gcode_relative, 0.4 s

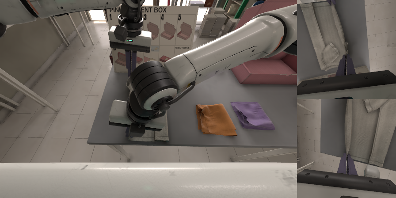R 260 65 841, 1 28 -96, -3 -96 -28, 4. L 497 74 904, 0 12 -99, 5 99 12, 4. Base. Head 0 55. Camera 142 0 1218, 57 0 -82, 0 -100 0

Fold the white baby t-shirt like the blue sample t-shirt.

T1 G91 G1 X-0.2 Y-10.9 Z-1.6 A8.9 B-0.1 C-0.1 S6.5
T2 G91 G1 X-2.0 Y-36.8 Z-6.8 A4.1 B-0.9 C2.6 S6.3
